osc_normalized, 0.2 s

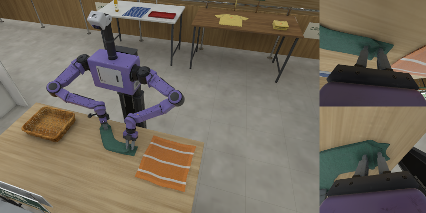R 309 -6 817, 0 0 -100, -77 -64 -1, 29. L 418 263 821, 42 5 -90, -12 99 0, 29. Base. Camera 1100 763 2010, -67 -26 -70, -36 93 -1

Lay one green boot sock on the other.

[-0.027, -0.020, 0.002, 0.001, -0.007, 0.001, 0.14, -0.006, 0.036, 0.004, 0.010, -0.003, -0.007, 0.13, 0.000, 0.000, 0.000]
